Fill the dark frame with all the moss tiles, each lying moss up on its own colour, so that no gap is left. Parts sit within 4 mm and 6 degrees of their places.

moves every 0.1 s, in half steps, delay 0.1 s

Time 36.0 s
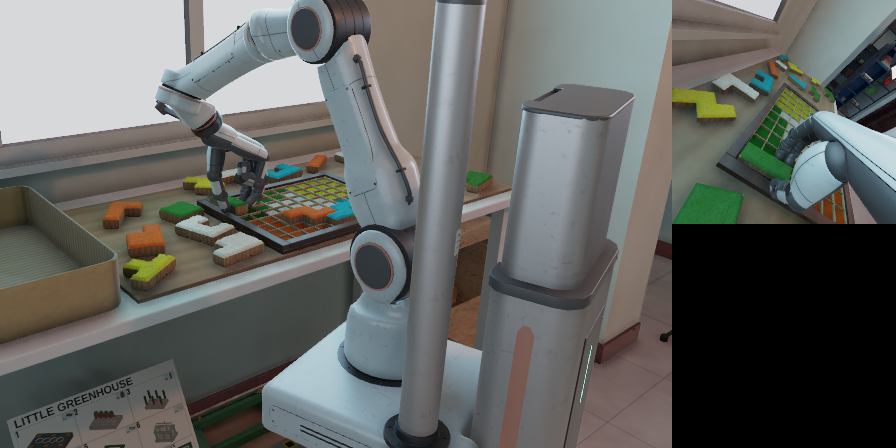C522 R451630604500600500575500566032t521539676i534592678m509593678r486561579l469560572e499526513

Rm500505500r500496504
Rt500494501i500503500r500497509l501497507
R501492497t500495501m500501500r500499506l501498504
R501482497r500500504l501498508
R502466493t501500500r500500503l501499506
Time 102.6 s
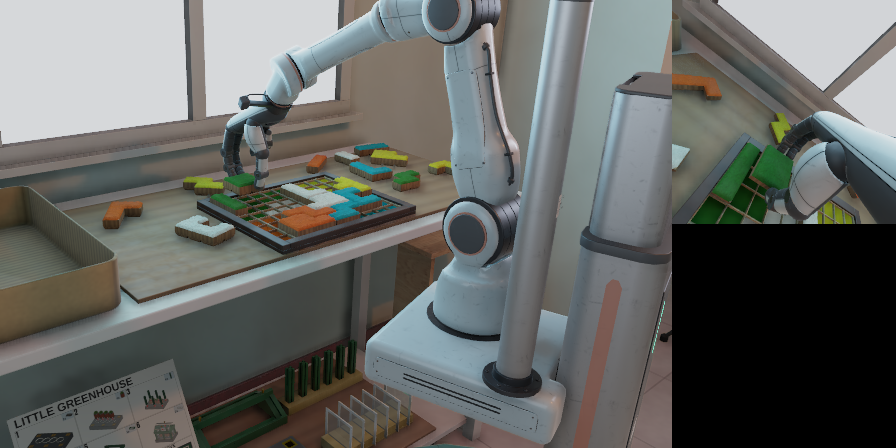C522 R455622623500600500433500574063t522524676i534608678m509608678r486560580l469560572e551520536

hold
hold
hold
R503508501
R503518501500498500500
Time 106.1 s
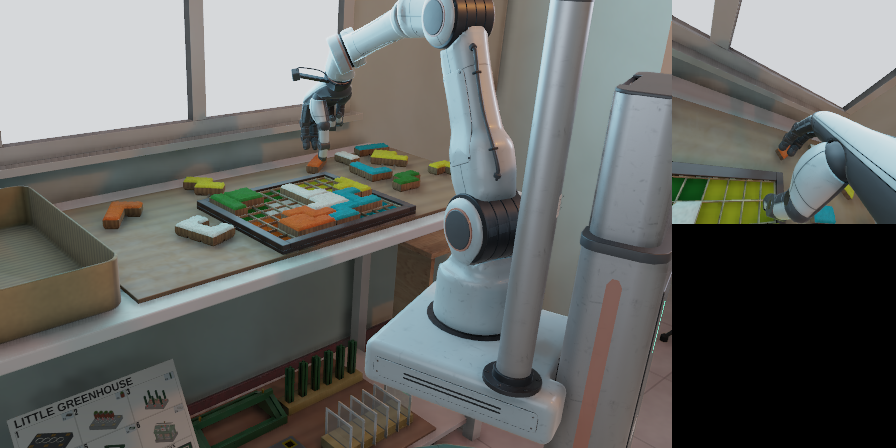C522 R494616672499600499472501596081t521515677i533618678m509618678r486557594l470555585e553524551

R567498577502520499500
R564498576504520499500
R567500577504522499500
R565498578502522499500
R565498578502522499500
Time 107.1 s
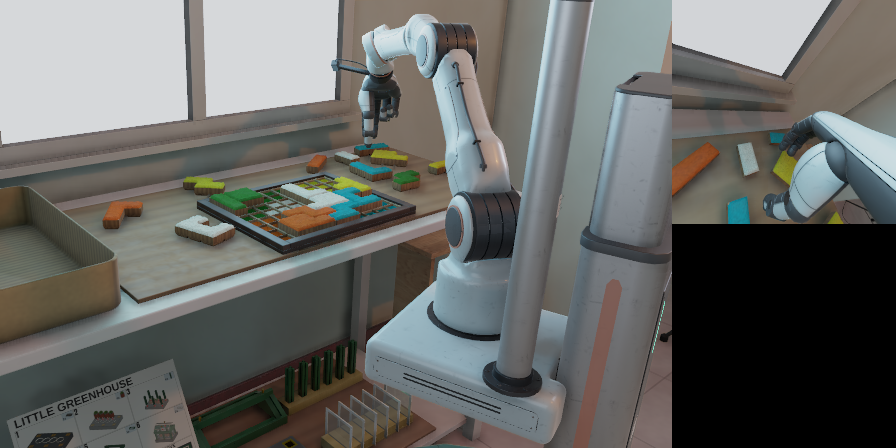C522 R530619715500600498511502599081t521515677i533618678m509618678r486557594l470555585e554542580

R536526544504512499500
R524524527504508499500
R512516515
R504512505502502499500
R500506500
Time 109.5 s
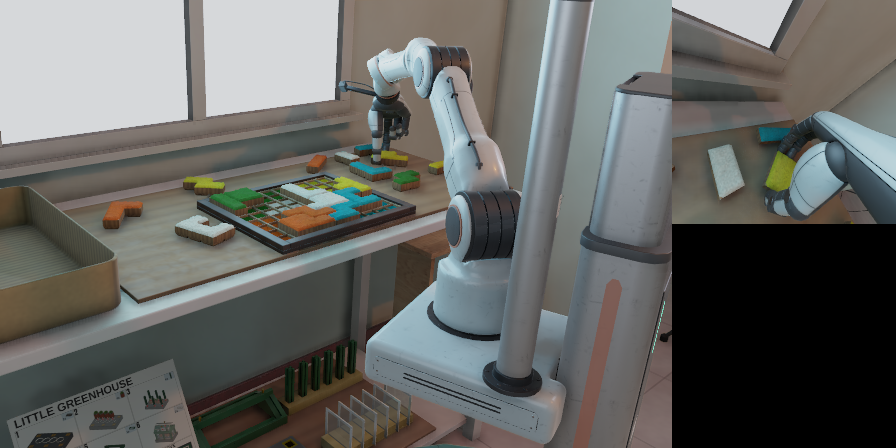C522 R537633724500600499520501598066t521520677i533608678m509608678r486557594l470555585e555553591

R501496497t501521497i500494499m500494498r500500496l501501496
R501488497t501521497i499492499m499492498r500500496
R501476497t501522496i499489498m499489497r500500496l501501496
R499448498i499488498r500500496
R499428498r500500496l501501497
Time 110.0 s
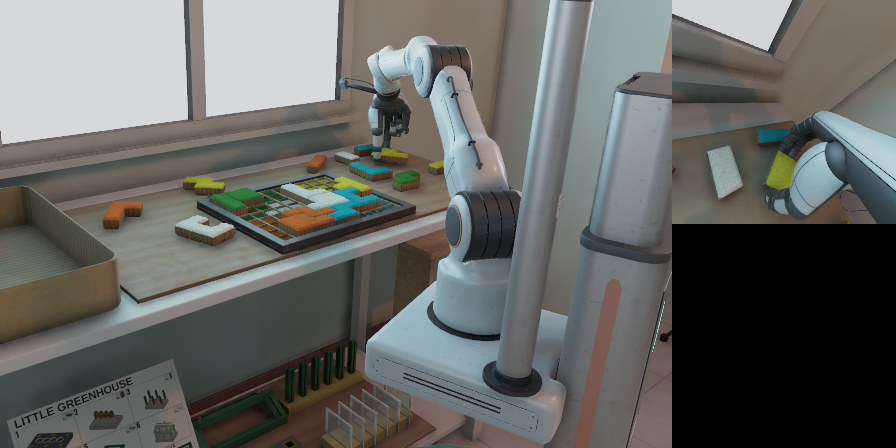C522 R537630724500600499520501598063t521524677i533608678m509609678r486557588l470557580e555553590

R501434497r500501496l500501497
R501460497
R501482497r499501496l500501497
hold
Rr499501497l500501497
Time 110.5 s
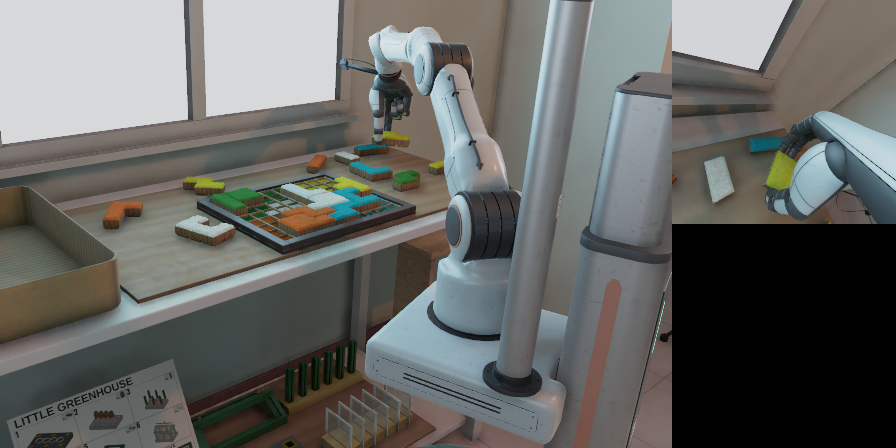C522 R537619724500600499520501598063t521524676i534608678m509608678r486558583l470558575e555552589

hold
R499496496r500502498l500501498
R491486488500502500500
R482478475500506500500
R470480456502510499500r499502499
R458492443500514500500
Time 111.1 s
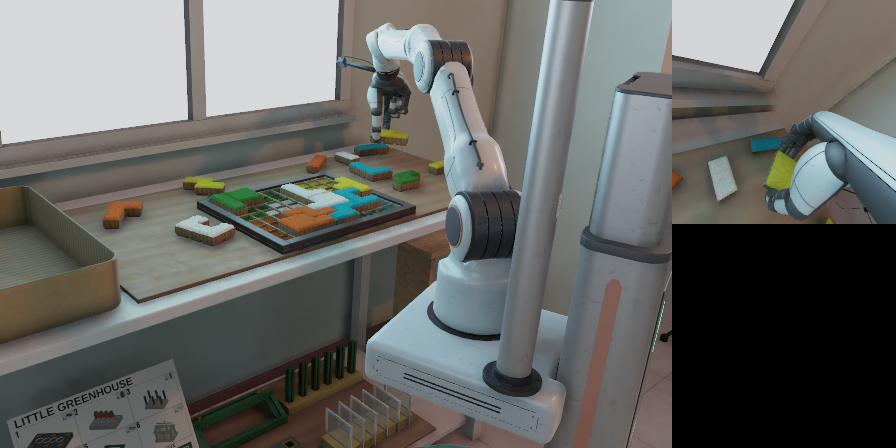C522 R535617722500600499522501598063t521524676i534608678m509608678r486560580l469560572e555549587

R447496431500518500500
R442498424499520498500
R440496418499520498500
R440498418497520499500
R438498419497520499500
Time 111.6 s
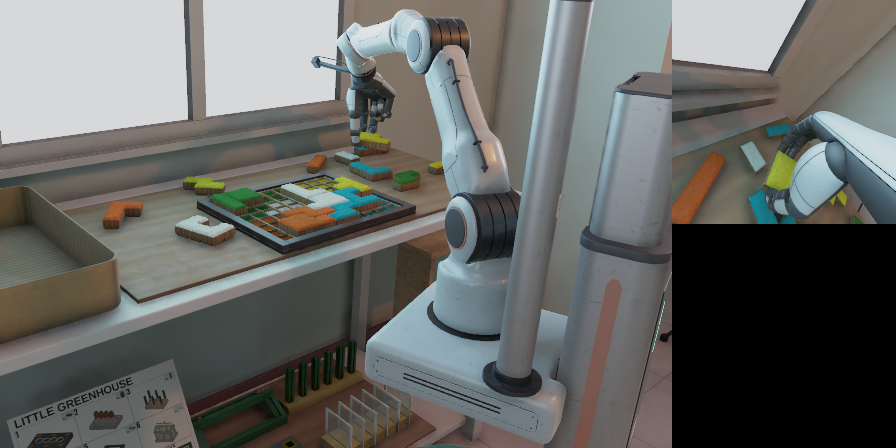C522 R521616703500600501538499593063t521524676i534608678m509608678r485561579l469560572e549538574

R438498419497520499500
R438498419497520499500
R437498417496520501500
R440498418496520501500
R440498418497522499500
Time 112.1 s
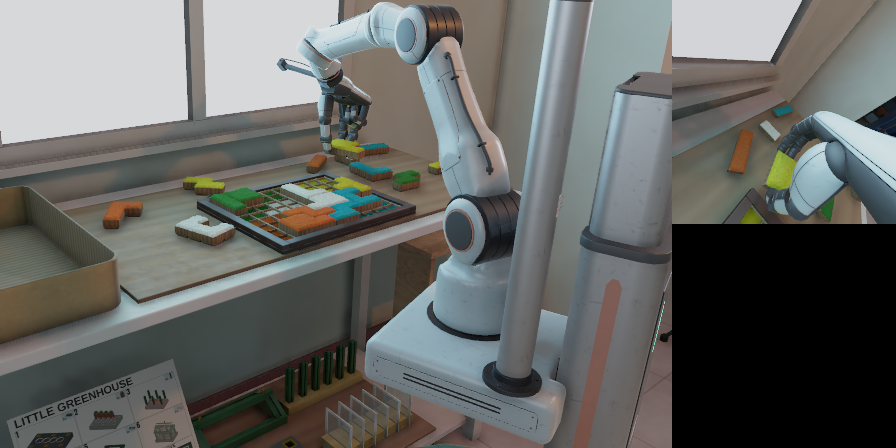C522 R504616682500600501555499584063t521524676i534608678m509608678r485561579l469560572e543532563

R439500421497520499500
R439502421496520500500
R446510429496518500500
R452522437497516499500
R467524455498512501500
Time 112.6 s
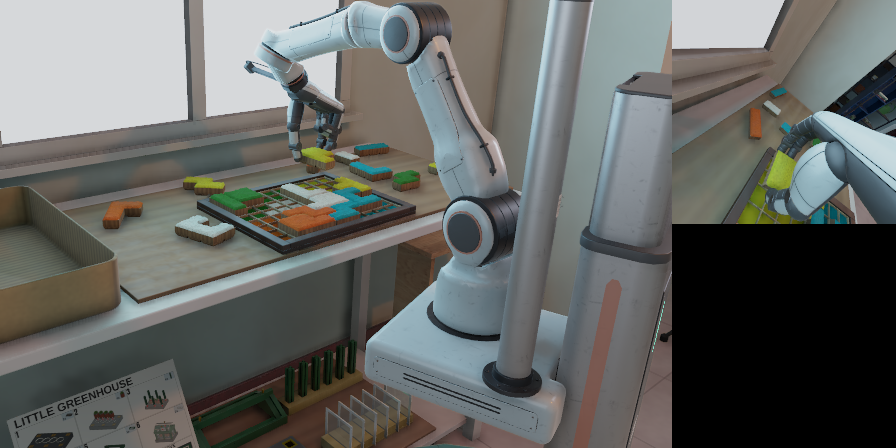C522 R488617661500600501570499571063t521524676i534608678m509608678r485561579l469560572e536532557

R479520469496508501500
R490516485
R496516495
R501510497
R502506499
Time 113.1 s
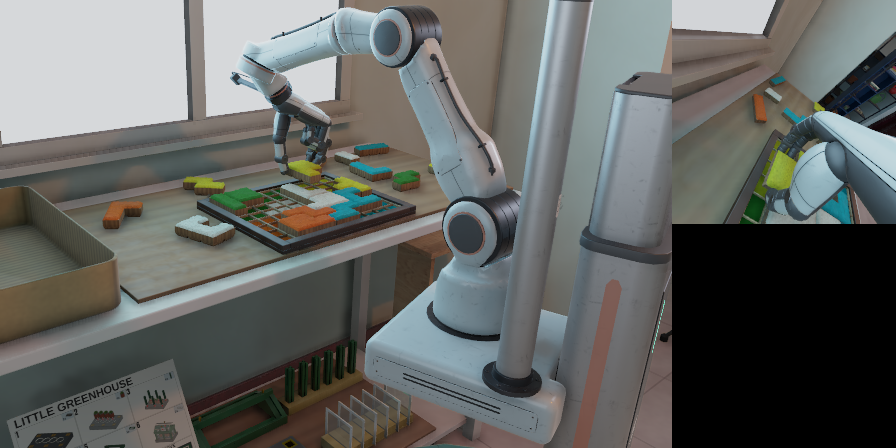C522 R483623653500600500575500567063t521524676i534608678m509608678r485561579l469560572e532533557

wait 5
R502498499
hold
hold
R503508501500502500500
R503518501500504500500
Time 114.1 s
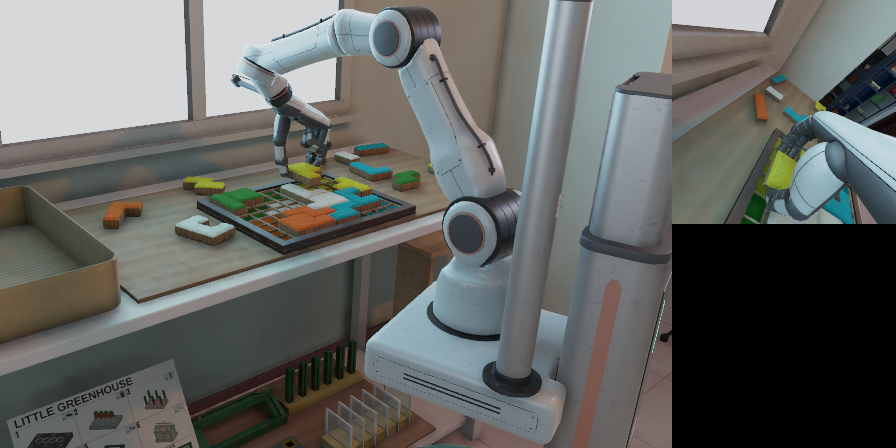C522 R483624653500600499574501567063t521524676i534608678m509608678r485561579l469560572e532533557

R502526495
R503524490
R502520493
R501514497t501516498i499491499m500492498
R500508500t500505500i500497500m500497500
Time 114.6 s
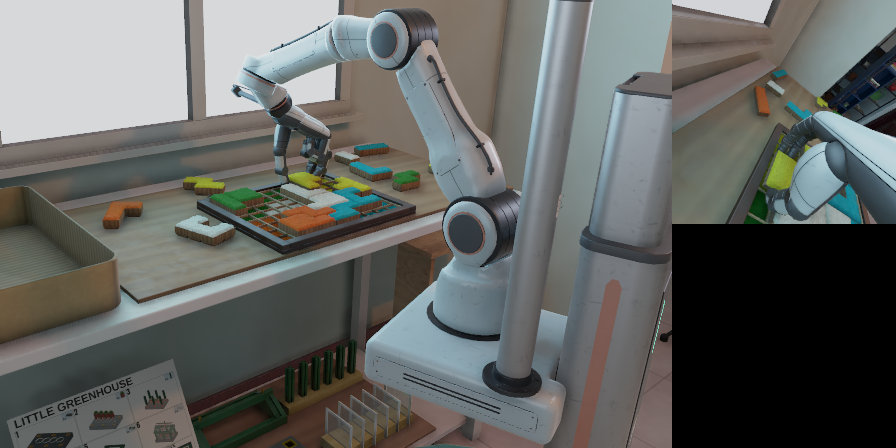C522 R483630653500600499576501565063t521524676i534608678m509608678r485561579l469560572e531534558

R499504503t500499500i500501500m500501500
Rt500499500i500501500
R500500500t500499500i500502500m500502500
Rt500499500i500503500m500503500
Rt500496500i500507500m500506500r500499502l500499502
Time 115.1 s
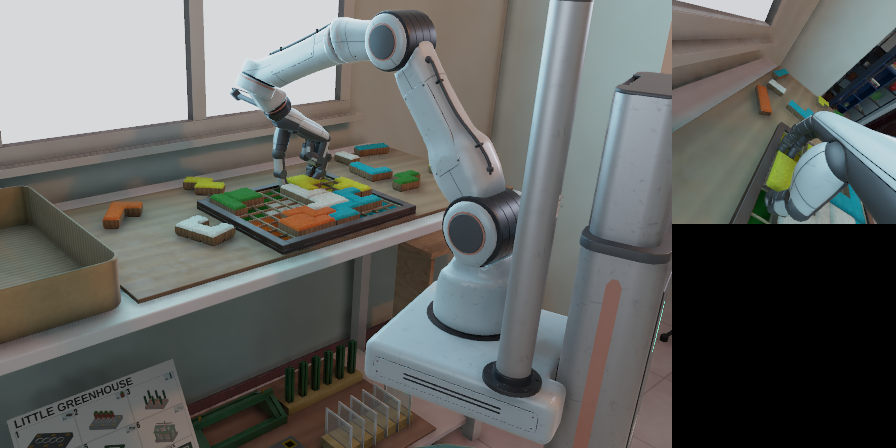C522 R482631653500600499576500565068t521521677i533609678m509610678r485561579l469560572e530535558

Rt501496500i500507500m500507500
Rt501498500i500506500m500506500r500497508l501497507
R502492499i501504500r500498505l502496506
R502480499i501502500m500503501r501496506l501498507
R507466502i500499500m500500501r500499507l501499505
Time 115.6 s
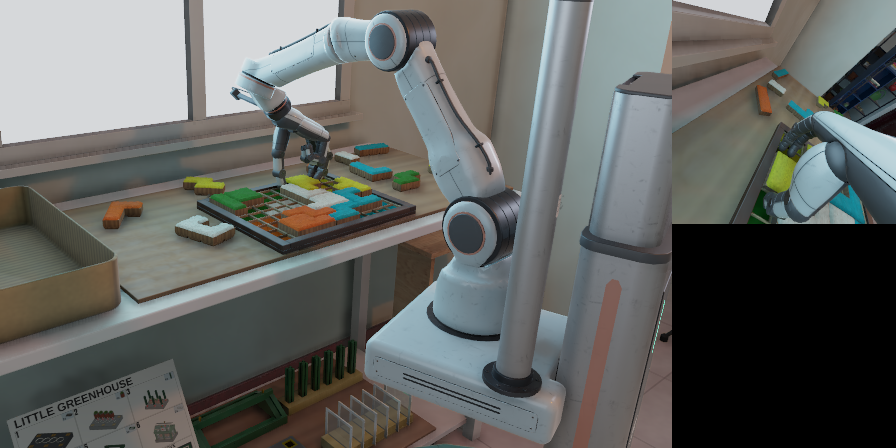C522 R482630653500600499576500565079t522518677i534618678m509617678r486558586l469556579e530535558

R515456505t500501500i499500500l501500505
R530456512t500507500i500494500m500494500r500501505
R549460522t500512500i500489500m500489500
R567470529t500511500i500488500m500487500
R586474537t500509500i500488500m500488500
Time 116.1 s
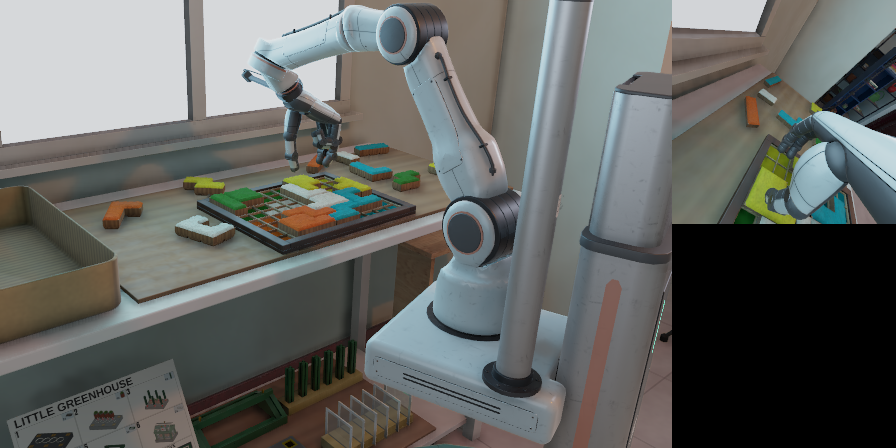C522 R490620657500600499576501566062t522526677i534609678m509610678r486557594l470555585e535532557

R595480540502498499500t500502500i500498500m500498499r500500499
R598482543t500509498i500496499m500496498r500501496l500501497
R598488543t500502500i500498500m500498500r499500500l500501500
R598496543t500503499i500496499m500496499r499500500l500500499
R600498542502498499500t500508498i499493499m500494499r500500498l500500498
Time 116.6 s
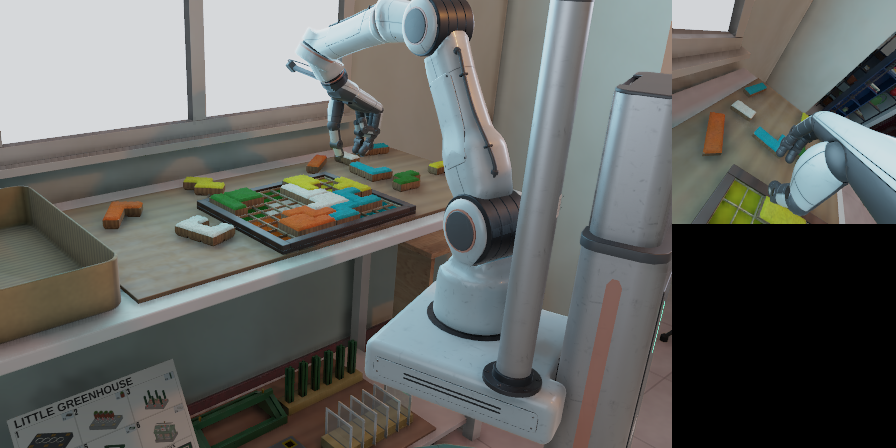C522 R516616669500600499575501566045t522535676i534601678m509601678r486557592l470556583e546528557

R600498542t500501500i500499500m500499500r500500501l500499501
R600498542t500496501i500502501m500502501
R598498543501500497500r500500503l501500502
R598498543t500496501
R598498541502498499500
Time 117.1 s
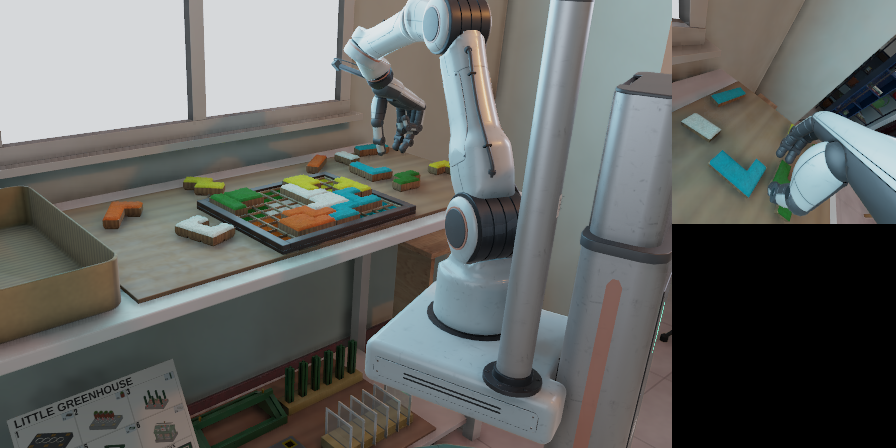C522 R543616681500600499574501567046t522533676i533600678m509600678r486557594l470555584e554528560

R598498543
R598498543
R596504542
R596512542502498499500
R586520537
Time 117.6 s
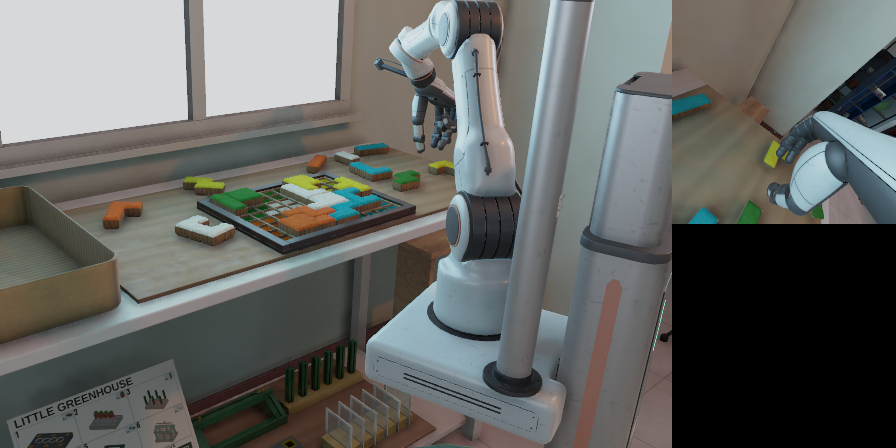C522 R570617694499600499573501568047t522533677i533600678m509600678r486557594l470556584e562530567

R575526533
R559528524
R539524517
R518520508
R507514502
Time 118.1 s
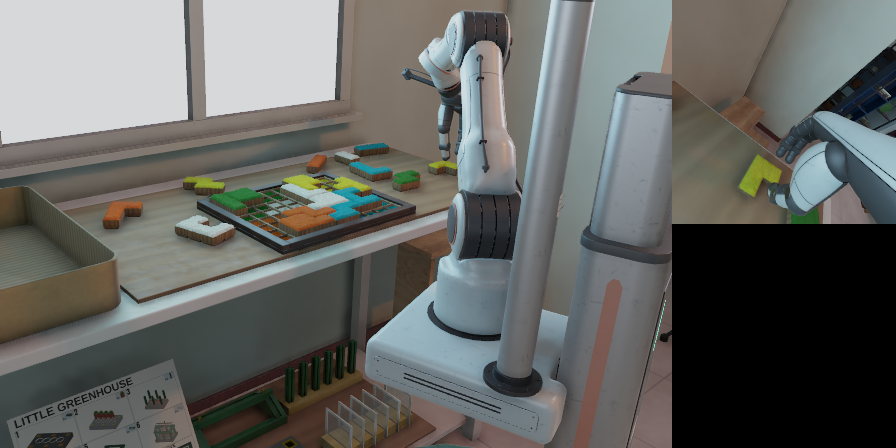C522 R587624701499600499572502569047t522533677i533600678m509600678r486557594l470556584e568535574

R502506499
R500500500
hold
hold
hold
hold
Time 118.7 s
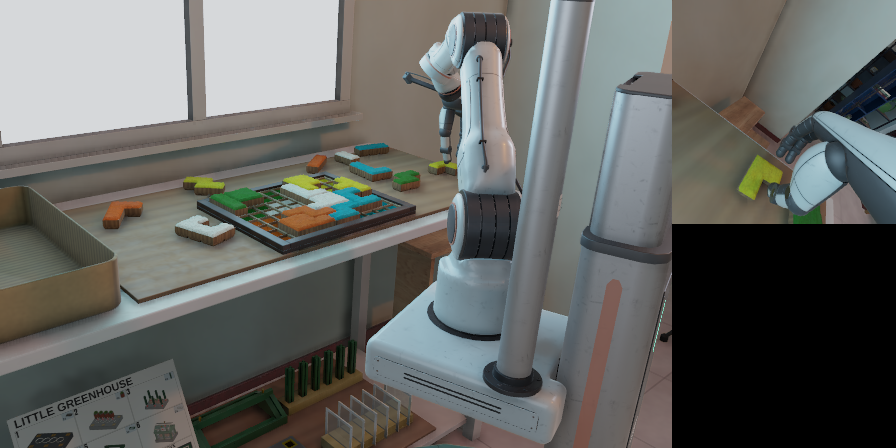C522 R587626702499600499573501569047t522533677i533600678m509600678r486557594l470556584e568536575

R499498496
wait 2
R499500498t500501500i500499500
R499512496t500506500i500495500m500495500
R499524496
R499528496t500505500i500495500
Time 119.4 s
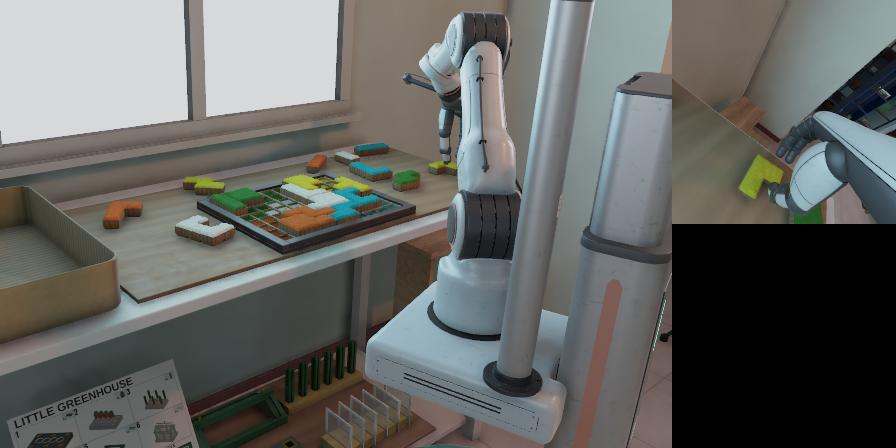C522 R587627702499600499573501569044t522534677i533599678m509599678r486557594l470556584e568536575

R499522498t500504500i500495500m500495500
R501514497t500504500i500495500
R501506497t500504500i500494500m500495500
Rt499500500i500499500m501500500
R499500498t500508498i500496499m500497499r500500498l500500499
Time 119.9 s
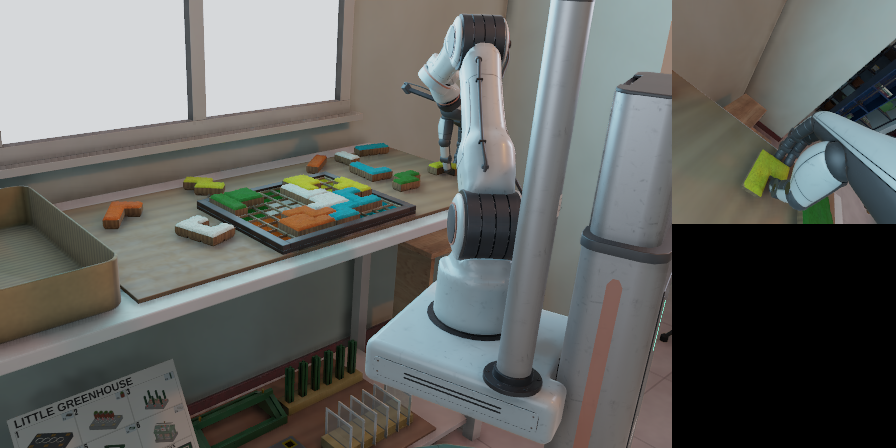C522 R587632701499600500573501569031t522540677i534592679m509592678r486557594l470556584e568537576

Rt501516496i499493498m500494498r500500496l500500496
R499498498t502521494i499490497m499491497r500500496l501500496
R499490498r500500496l501501496
R499476498t502520495i498489497m499490497r500500496l501501496
R499448498r500501496
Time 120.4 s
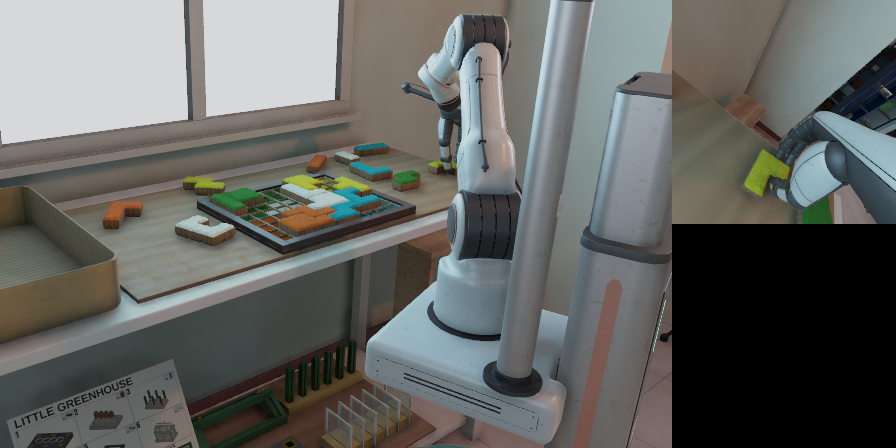C522 R587632701499600499573501569028t522542676i534591678m509592678r486557589l470556580e568537576

R501428497r500501496l500501497
R501436497t502520494i499489497r500501496l500501497
R499462498
R500484500r500501496l500501497
hold
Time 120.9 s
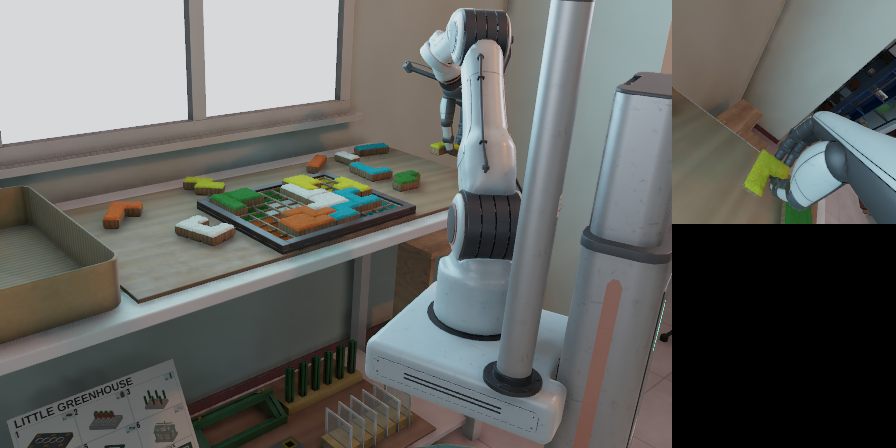C522 R587618701500600500573501569028t522542677i534591678m509591678r486558583l470558575e568534573

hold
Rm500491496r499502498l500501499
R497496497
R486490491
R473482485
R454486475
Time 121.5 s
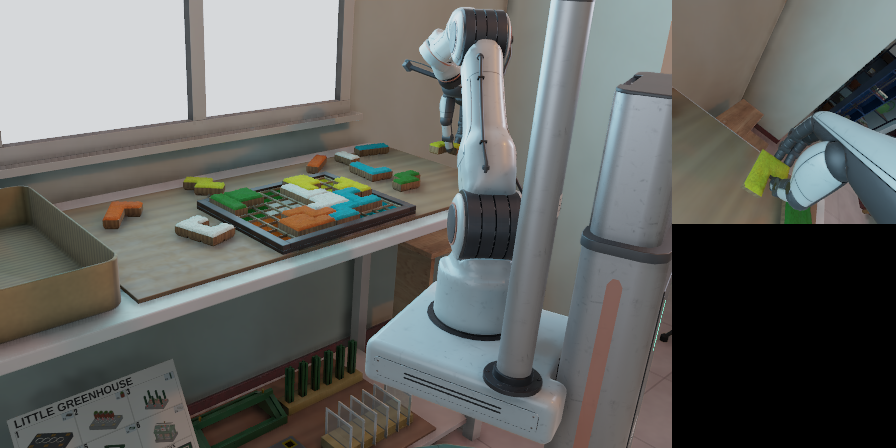C522 R586618701499600499573501569028t522542676i534591678m509591678r486560580l469560572e568534573

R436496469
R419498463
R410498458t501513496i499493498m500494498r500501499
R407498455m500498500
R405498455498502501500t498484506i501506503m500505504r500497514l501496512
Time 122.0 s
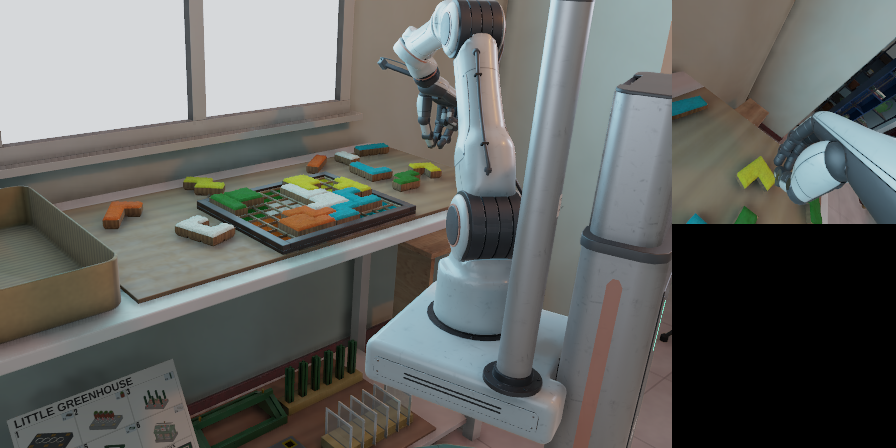C522 R567616692500600500573500569000t524561671i532580675m509582674r486560579l469560572e562530566

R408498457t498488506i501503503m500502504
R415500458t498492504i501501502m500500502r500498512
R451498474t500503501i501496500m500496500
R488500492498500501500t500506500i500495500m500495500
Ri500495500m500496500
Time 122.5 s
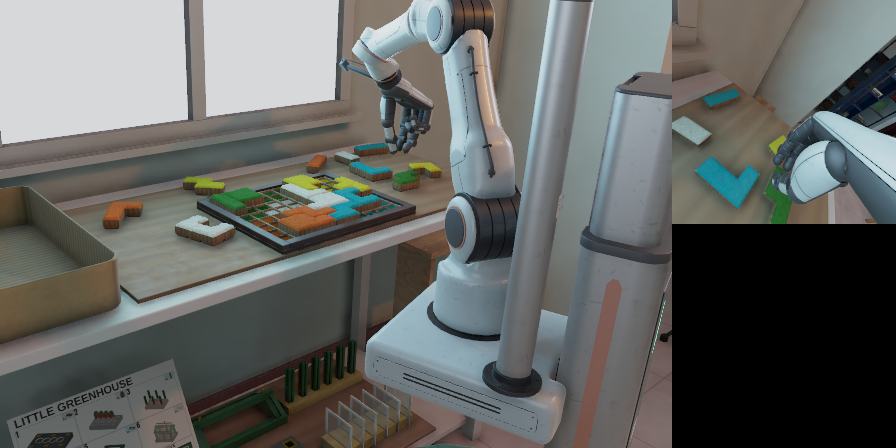C522 R546616682500600500573500568010t521551676i534582678m509583678r486557594l469556584e556527560

Rt500505500i500495500m500496500
Rt500504500i500494500m500495500
R504498499500502500500t500493500i500507500m500506500
R510498503500504500500t500486500i500515501m500512500
R520498507500508500500t500481500i499512499m500518500
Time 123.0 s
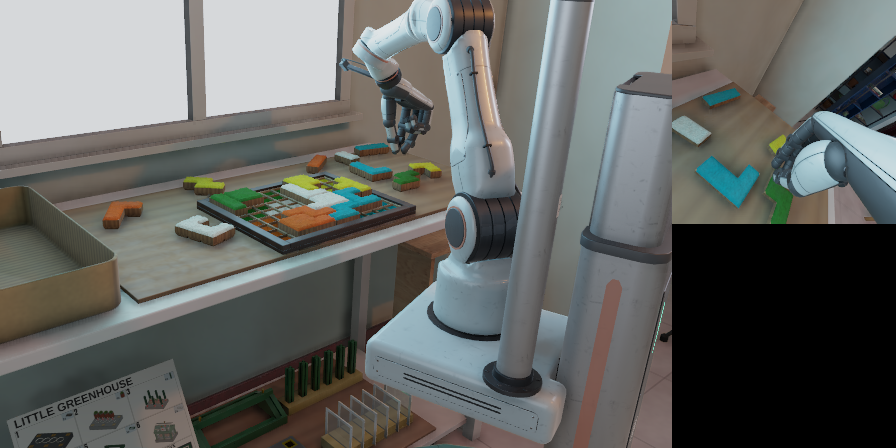C522 R546616682500600499574501567000t522556677i534576678m509577678r486557594l469556584e556527560

R530498512500514500500t500482500i500515499m500517500
R537498513500518500500i500512499
R540498514500518500500
R543498516502518499500
R543498517502520499500
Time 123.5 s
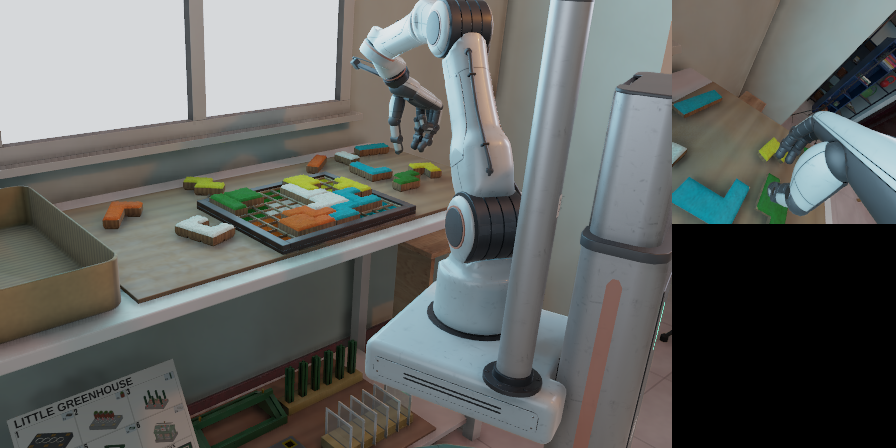C522 R554616686500600499582501557045t521533677i533599678m509600678r486557594l469556584e557530565

R543502517500520500500
R543512517500518500500
R543520516499518498500
R540526514499518498500
R530526512502514499500
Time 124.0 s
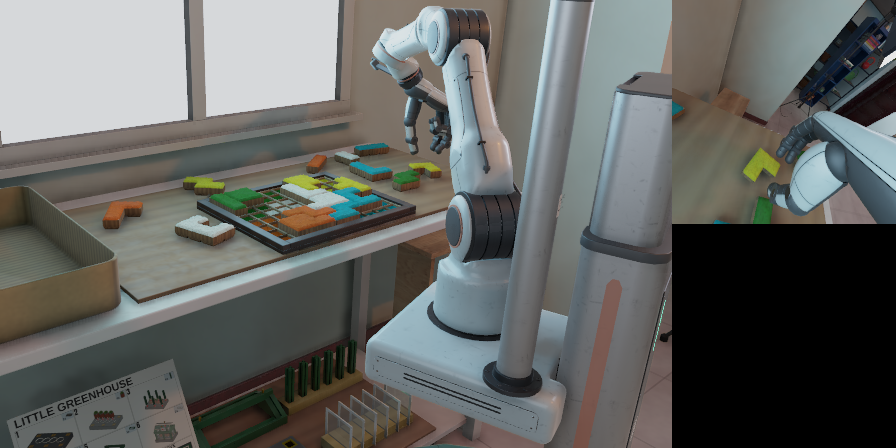C522 R566619691499600499591501541046t521532677i533600678m509600678r486557594l469556584e558535573

R522524506502510499500
R514520503500506500500
R506514500
R502508499
hold
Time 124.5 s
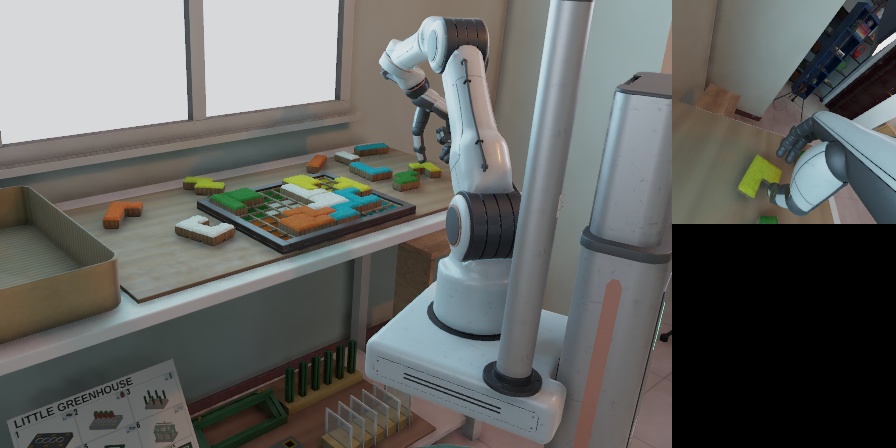C522 R572625693499600499594501533046t521532677i533600678m509600678r486557594l469556584e559539578

hold
hold
R499512496t500506500i500496500m500496500
R499526496
R501530497m500496500
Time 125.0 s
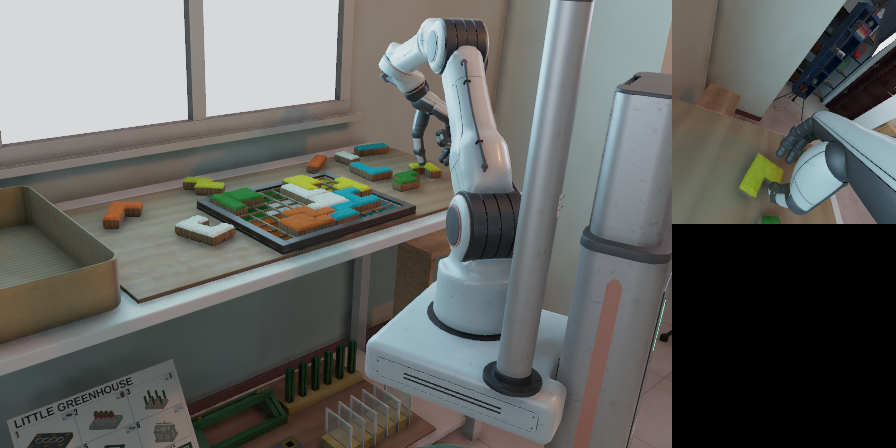C522 R571628693499600499594501533042t522535677i533598678m509598678r486557594l469556584e559539578

R501520497502500499500t500504500i500496500m500496500
R501512497t500504500m500496500
R499506498t500504500i500496500m500496500
Rt500499500i500496500m500496500
Rt500503499i500499500m500499500
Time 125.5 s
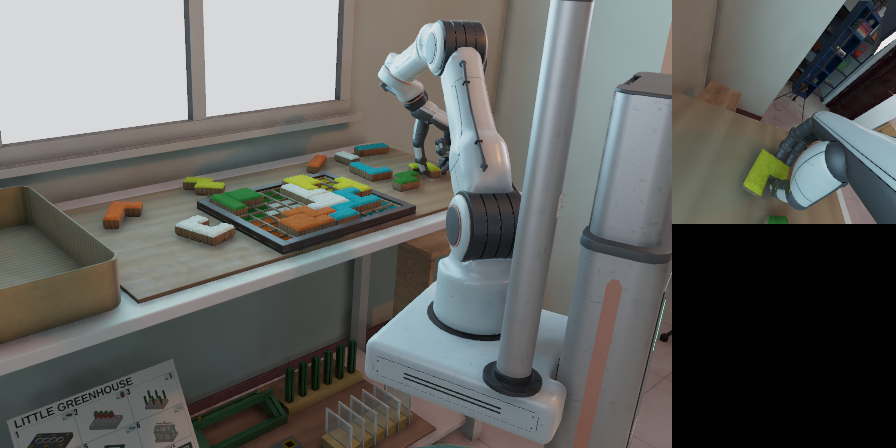C522 R572633693500600500594500533031t522540677i534593678m509593678r486557594l469556584e559540579

Rt501511497i499497499m500496498r500500497l501500497
R499496498t501520495i499494498m500494497r500500496l501501496
R499488498t502520495i499492498m500492497r500500496
R501474497t501519495i499491498m500491497r500500496l501501496
R501448497r500500496
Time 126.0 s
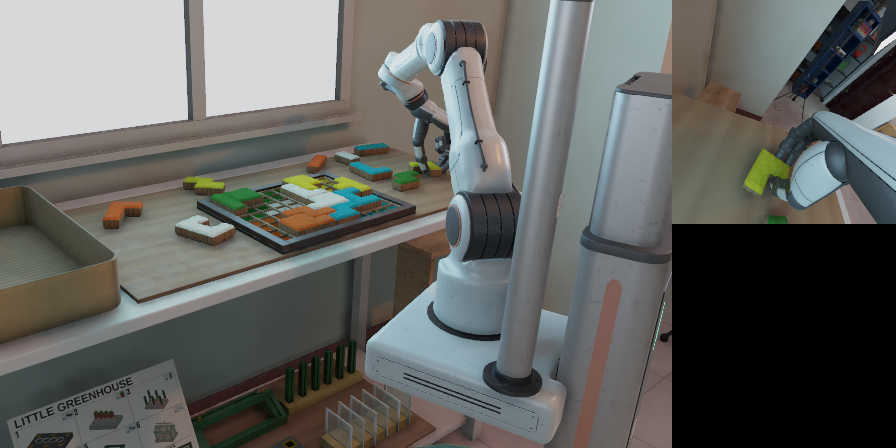C522 R571631693500600500594500533029t522543676i533593678m509592677r486557590l470556581e559540579

R500430496r500501496l501501497
R499440498r500501496l500501497
R499464498
R499484498r500501496l500501497
R501492497
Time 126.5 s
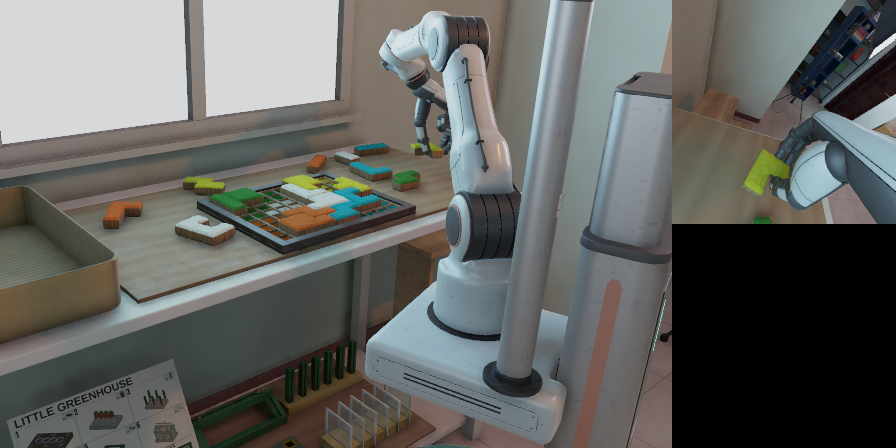C522 R571618693500600500594500533028t522543676i533592678m509592678r486558584l470558576e559538577

Rr499501497l500501497
hold
Rr499502498
hold
hold
R501498497
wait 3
R488488492500498500500
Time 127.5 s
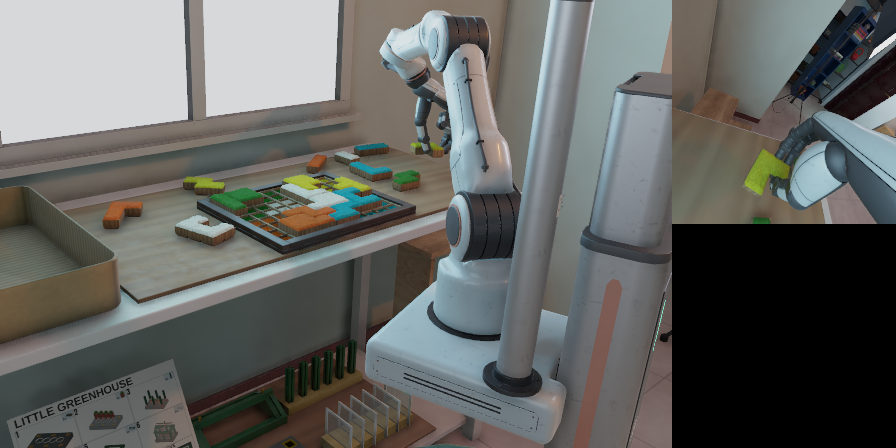C522 R572618693500600500594500533028t522543676i533592678m509592678r486560580l469559572e559538577

R473482485500496500500
R454484477500492500500
R442496471499490498500
R427498466500488500500
R418498461500488500500
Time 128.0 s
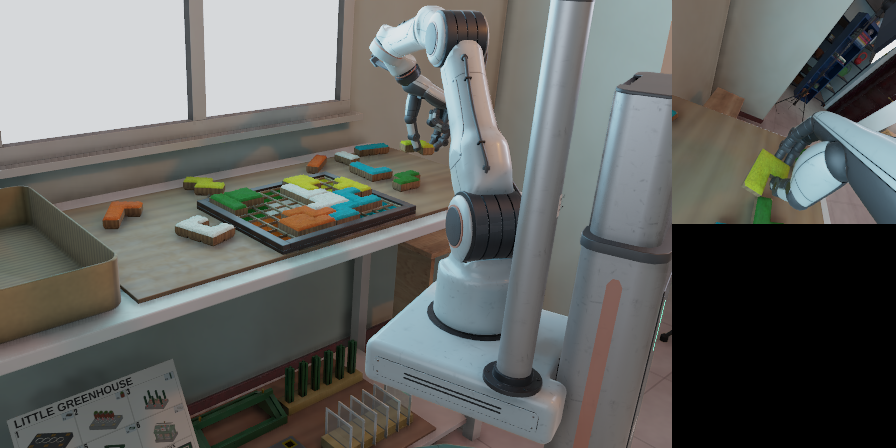C522 R562616689500600500592500538028t522543676i533592678m509592678r486560580l469559572e557535572

R415496458500486500500
R413498459500486500500
R413498459498486501500
R415498458499486503500
R415498458499486503500
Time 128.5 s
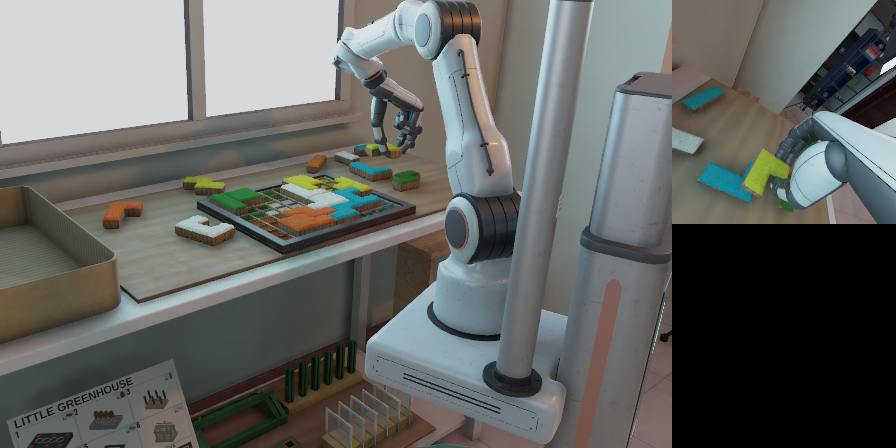C522 R539616678501600500587499550028t522543676i533592678m509592678r486560580l469559572e551530564

R415498458498486501500
R413498459498484501500
R416500460501484502500
R426508465501488502500
R436516469499490503500
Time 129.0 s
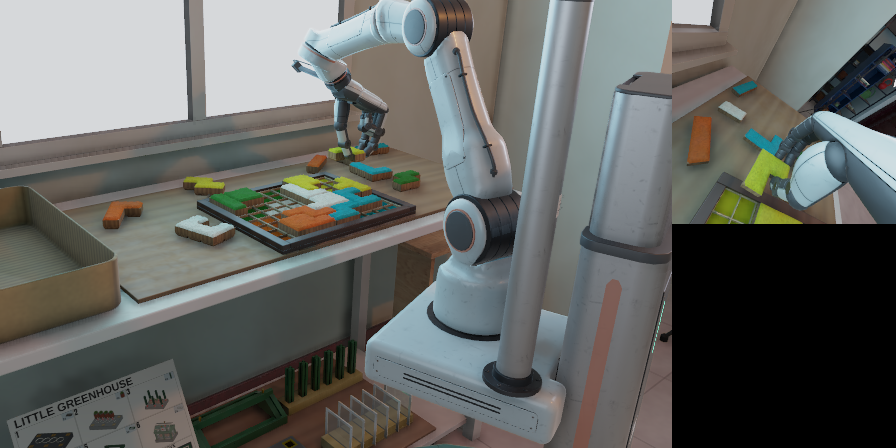C522 R515616667501600500579499562028t522543676i533592678m509592678r486560580l469559572e545528557

R453518478499492503500
R470516484499494503500t502518495i499491497r500501499
R488516492
R497514497
R499510498
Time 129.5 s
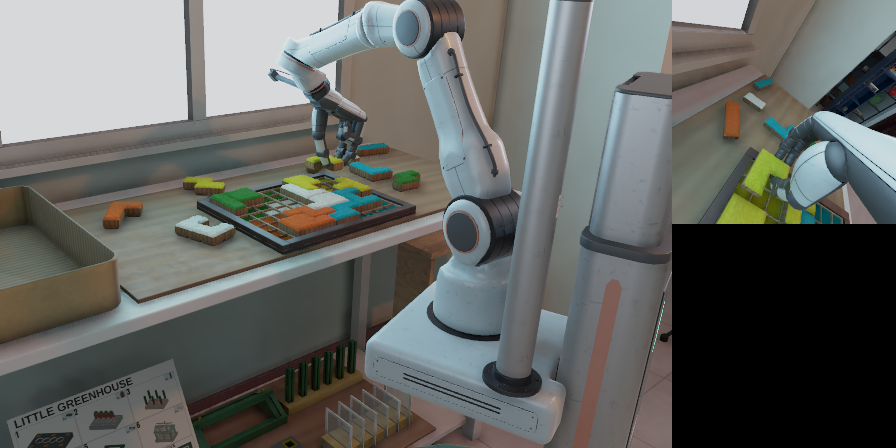C522 R504621662500600500575500567028t522543676i534592678m509592678r486561579l469559572e542529556

R502506499
hold
hold
hold
R501498497
R501500497
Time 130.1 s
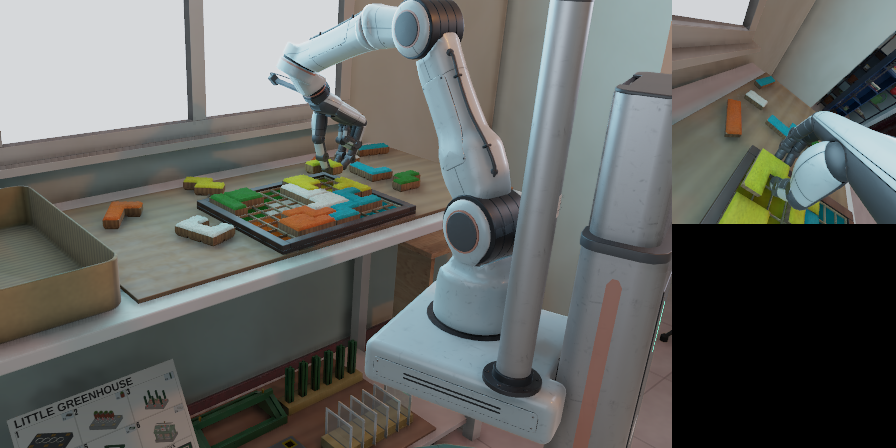C522 R504623662500600500575500567028t522543676i534592677m509592678r486561579l469559572e541529557

R501508497
R501516497
R500522494
R498522490
R501516491
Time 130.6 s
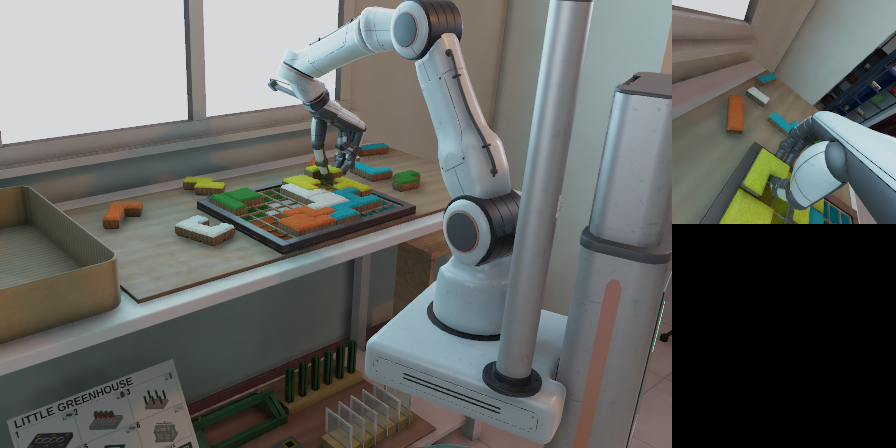C522 R504627661500600499575500567028t522543676i534592677m509592678r486561579l469559572e541530557

R502510495
R501506497
Rt501513496i499493498m499493497
R501502502t500504499i500498499m500497499
Rt500499500i500501500m500501500
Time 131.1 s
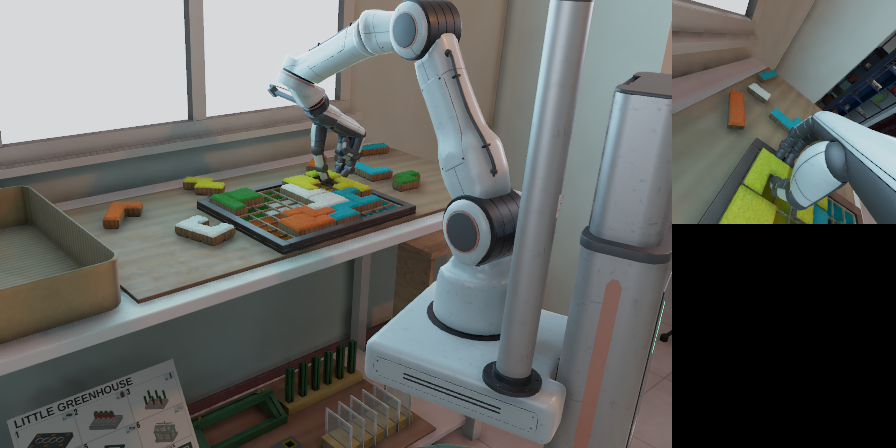C522 R504630661500600500575500567029t522543676i534593678m509592677r486561579l469559572e541530557

R503500501t500499500i500502500m500502500
Rt500499500i500503500m500503500
Rt500499500i500503500m500503500
Rt500497500i500505501m500504501
hold
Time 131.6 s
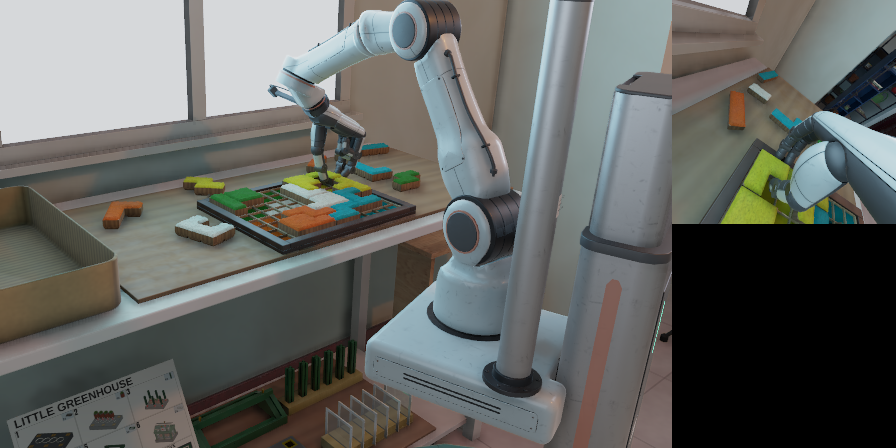C522 R504630661500600500575500567034t522540676i534595677m509595677r486561579l469559572e541530558

R502498499t500498500i500505501m500503501
R499488498m500503500
R499476498500498500500r501500500l499500500
R492462497500496500500t500499500i500499500m500500499r501498503l499499502
R481454495500494500500t500495500i500501500m500502500r501497509l500497508
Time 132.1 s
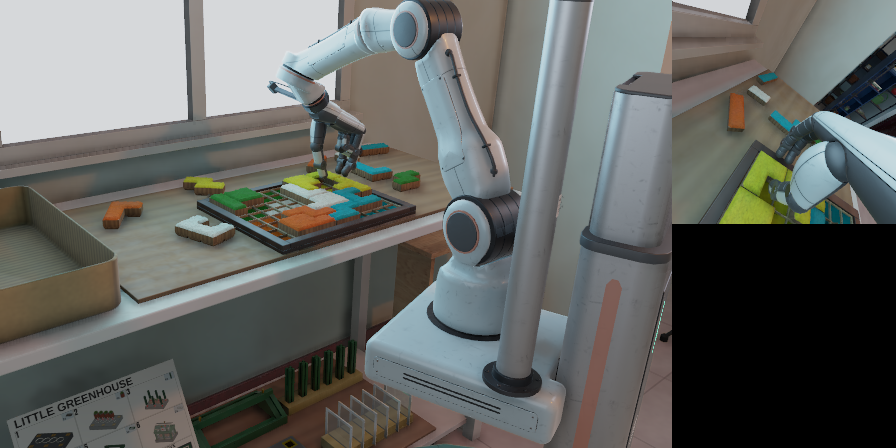C522 R503627661500600500574500567041t522537676i534600678m509599678r486561579l468559572e541530557

R462454491500488500500t500490500i500506500m500507500r499499507l501498505
R442462488500482500500t500485500i500512500m500513500r499499504l502497505
R421472484500476500500t500483500i500516500m500516500r499500503l502498504
R407480481500472500500t500487500i500512500
R399488477500470500500r500500503
